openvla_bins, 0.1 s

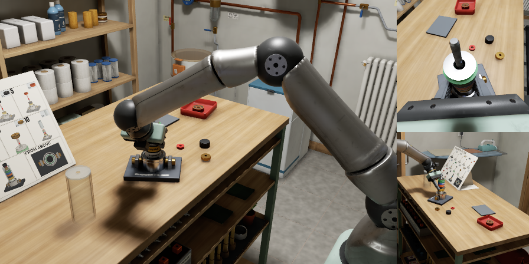R -131 32 1139, 13 31 94, 98 12 -18, 44. Camera 651, 3 -89 -46

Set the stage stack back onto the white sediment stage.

128 129 128 128 128 128 79
